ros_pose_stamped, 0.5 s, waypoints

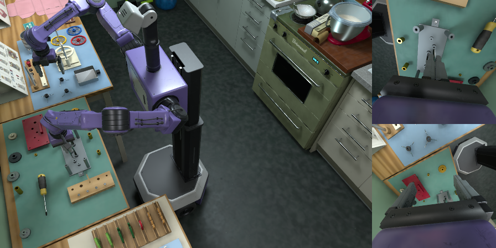R 470 -310 261, 0 0 -100, -97 26 0, 94. L 520 63 121, 0 0 -100, 100 0 0, 5. Base. Camera 389 988 1309, -28 -54 -79, -90 44 1
right_pose: {position: {x: 0.4705, y: -0.3102, z: 0.2608}, orientation: {x: 0.608, y: -0.794, z: 0.001, w: 0.002}}
right_gripper: {position: 0.0940}
left_pose: {position: {x: 0.5204, y: 0.0634, z: 0.1207}, orientation: {x: 0.707, y: 0.707, z: -0.001, w: 0.002}}
left_gripper: {position: 0.0054}
base: {forward: 0.0000, left: 0.0000, turn_left: 0.000}

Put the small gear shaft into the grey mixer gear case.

right_pose: {position: {x: 0.4704, y: -0.3100, z: 0.2610}, orientation: {x: 0.608, y: -0.794, z: 0.001, w: 0.002}}
left_pose: {position: {x: 0.5202, y: 0.0644, z: 0.0923}, orientation: {x: 0.707, y: 0.707, z: -0.001, w: 0.002}}
left_gripper: {position: 0.0004}
